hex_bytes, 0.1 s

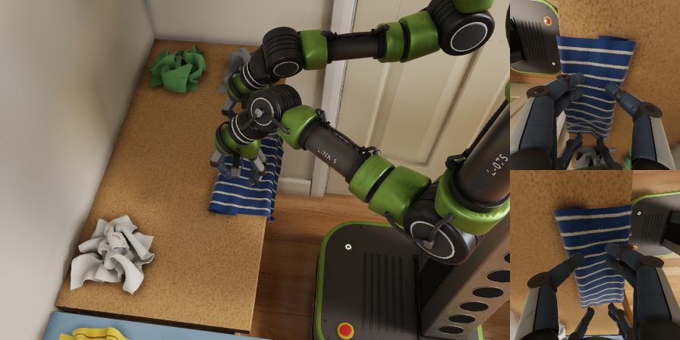R -40 873 734, -2 100 0, 99 2 -14, 30, tips 0 -24 146, 12 23 146, -12 23 146. L -59 873 593, -2 100 0, -99 -2 14, 30, tips 0 24 146, 12 -23 147, -12 -23 147. Base. Camera 1697, -2 82 57, 100 3 0

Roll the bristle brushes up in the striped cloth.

8018007FB800800800C24800800800800800800800800800800800800800800800C2A800800800800800800800800800800800800
